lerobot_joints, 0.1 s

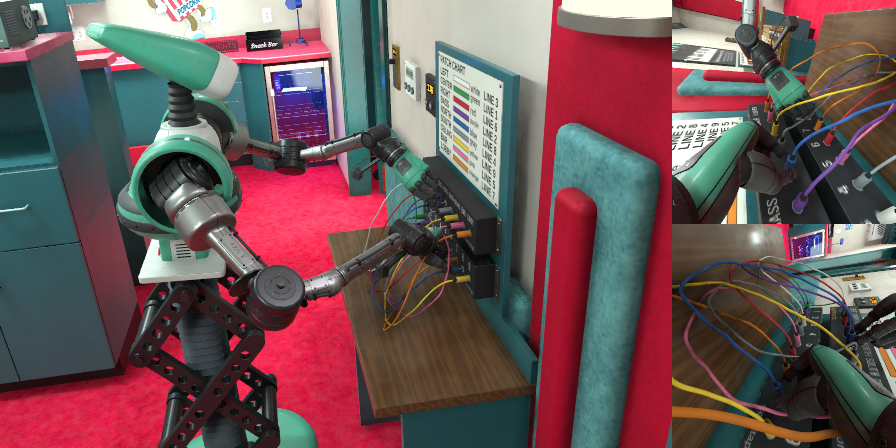R joints 42 44 -47 94 72 -42 -77, 588 -136 935, 69 0 -72, 0 100 0, 1, tips 16 35 125, 16 57 126, 6 45 64, -10 42 57, -22 41 52. L joints 58 28 -51 95 57 -56 -55, 591 1 1051, 69 -2 -72, 3 100 0, 1, tips 17 -36 125, 17 -60 127, 7 -45 63, -10 -43 56, -22 -41 51. Torso joints 317. Base. Camera 217 -1347 1638, 8 91 -41, 99 -13 -8
{"right_j1.pos": 42.2, "right_j2.pos": 44.0, "right_j3.pos": -46.7, "right_j4.pos": 93.8, "right_j5.pos": 72.4, "right_j6.pos": -41.6, "right_j7.pos": -77.5, "right_grip.pos": 1, "right_thumb_x.pos": 16.3, "right_thumb_y.pos": 35.0, "right_thumb_z.pos": 124.6, "right_index_x.pos": 15.8, "right_index_y.pos": 57.5, "right_index_z.pos": 125.8, "right_middle_x.pos": 6.3, "right_middle_y.pos": 44.5, "right_middle_z.pos": 64.3, "right_ring_x.pos": -9.8, "right_ring_y.pos": 42.0, "right_ring_z.pos": 57.4, "right_little_x.pos": -21.8, "right_little_y.pos": 41.1, "right_little_z.pos": 51.6, "left_j1.pos": 57.9, "left_j2.pos": 27.7, "left_j3.pos": -50.8, "left_j4.pos": 95.5, "left_j5.pos": 57.5, "left_j6.pos": -56.0, "left_j7.pos": -55.5, "left_grip.pos": 2, "left_thumb_x.pos": 17.1, "left_thumb_y.pos": -36.0, "left_thumb_z.pos": 125.0, "left_index_x.pos": 16.5, "left_index_y.pos": -59.6, "left_index_z.pos": 127.0, "left_middle_x.pos": 6.8, "left_middle_y.pos": -45.2, "left_middle_z.pos": 63.0, "left_ring_x.pos": -9.9, "left_ring_y.pos": -42.7, "left_ring_z.pos": 56.2, "left_little_x.pos": -22.2, "left_little_y.pos": -41.4, "left_little_z.pos": 51.0, "t1.pos": 317.2, "forward.pos": 0.0, "left.pos": 0.0, "turn_left.pos": 0.0}

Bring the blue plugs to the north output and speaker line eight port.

{"right_j1.pos": 43.1, "right_j2.pos": 43.4, "right_j3.pos": -46.8, "right_j4.pos": 92.7, "right_j5.pos": 72.6, "right_j6.pos": -42.3, "right_j7.pos": -77.6, "right_grip.pos": 7, "right_thumb_x.pos": 14.8, "right_thumb_y.pos": 29.4, "right_thumb_z.pos": 124.6, "right_index_x.pos": 15.3, "right_index_y.pos": 64.0, "right_index_z.pos": 125.7, "right_middle_x.pos": 6.3, "right_middle_y.pos": 43.7, "right_middle_z.pos": 72.7, "right_ring_x.pos": -9.9, "right_ring_y.pos": 40.4, "right_ring_z.pos": 65.0, "right_little_x.pos": -20.8, "right_little_y.pos": 38.7, "right_little_z.pos": 58.2, "left_j1.pos": 58.0, "left_j2.pos": 27.5, "left_j3.pos": -50.8, "left_j4.pos": 94.8, "left_j5.pos": 57.6, "left_j6.pos": -55.7, "left_j7.pos": -55.9, "left_grip.pos": 3, "left_thumb_x.pos": 17.1, "left_thumb_y.pos": -34.4, "left_thumb_z.pos": 125.0, "left_index_x.pos": 15.1, "left_index_y.pos": -61.6, "left_index_z.pos": 126.9, "left_middle_x.pos": 6.8, "left_middle_y.pos": -45.2, "left_middle_z.pos": 62.9, "left_ring_x.pos": -10.1, "left_ring_y.pos": -43.1, "left_ring_z.pos": 56.5, "left_little_x.pos": -21.5, "left_little_y.pos": -41.7, "left_little_z.pos": 51.6, "t1.pos": 317.3, "forward.pos": 0.0, "left.pos": 0.0, "turn_left.pos": 0.0}
